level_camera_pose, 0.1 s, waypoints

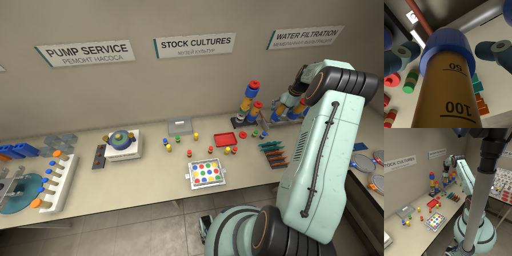R 513 626 557, 0 100 1, 62 0 -79, 65, tips 0 -41 146, 35 20 146, -35 20 146. Base. Head -9 54. Camera 770, 0 81 58, 100 0 0
R628657389500600501562500421065t500500500i500500500m500500500 B500500500 E500500

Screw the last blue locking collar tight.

R628657389500600501592501462065i500499500
